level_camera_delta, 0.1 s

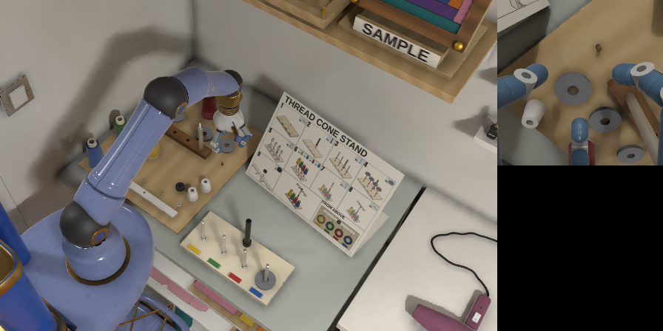R -7 1344 1081, 0 100 0, -98 0 19, 66, tips 0 -41 147, 36 20 146, -36 20 146. Base. Camera 1439, 3 80 59, 100 -4 0

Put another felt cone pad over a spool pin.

R496515535501491499501t500500500i500500500m500500500 B500500500
